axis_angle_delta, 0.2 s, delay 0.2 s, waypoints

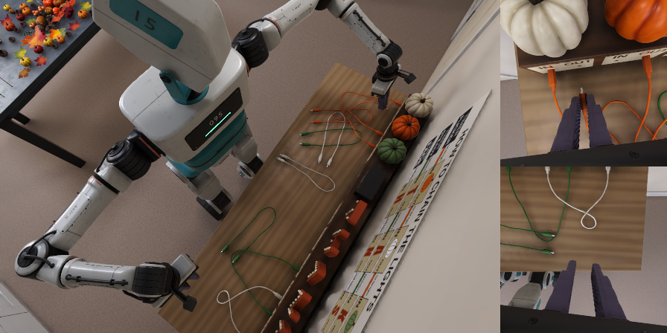R 368 -371 232, 6 0 -100, 0 -100 0, 26. L 417 584 45, 26 4 -97, 15 -99 0, 12. Base. Camera 525 -169 1123, -28 18 -94, 72 69 -9

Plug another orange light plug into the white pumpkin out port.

right position: 0.0 0.0 0.0
left position: 3.3 0.5 -0.3; gripper: 0.0
